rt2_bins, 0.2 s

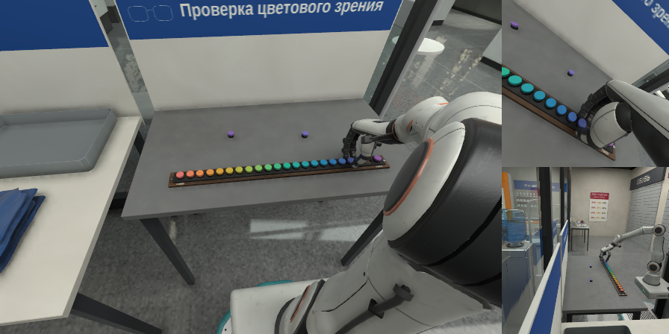R 504 -255 37, 4 0 -100, 100 -1 4, 18, tips 22 45 177, 34 85 178, 8 84 178, -14 61 79, -31 59 72. Base. Camera 20 146 564, 67 -8 -73, -11 -99 0

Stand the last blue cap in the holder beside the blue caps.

0 128 127 128 128 128 126 213 128 126 128 128 130 128 128 131 128 128 128 128 128 128 128 128 128 128
